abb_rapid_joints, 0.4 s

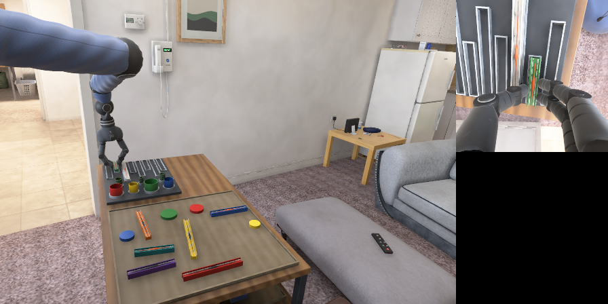R joints 84 -2 -109 64 -72 -3 13, 843 159 47, 7 -6 -100, -82 57 -9, 15, tips 0 -18 177, 15 20 178, -15 19 178. Torso joints 796. Base. Camera -41 -923 616, 82 45 -35, 49 -87 5
MoveAbsJ [83.6,-2.4,-108.6,63.7,-72.5,-3.0,12.6], vmax, fine, tool0;
g_MoveTo 14.9;
Set_thumb [0.0,-17.7,176.6];
Set_index [15.2,20.1,178.2];
Set_middle [-15.2,19.2,178.4];
Set_torso [796.1];
Set_base [0.0,0.0,0.0];

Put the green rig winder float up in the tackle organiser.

MoveAbsJ [84.1,-2.2,-108.2,64.4,-73.0,-2.8,13.0], vmax, fine, tool0;
g_MoveTo 23.8;
Set_thumb [0.0,-23.4,176.4];
Set_index [15.2,23.1,178.2];
Set_middle [-15.2,22.2,178.4];
Set_base [0.1,0.1,0.0];
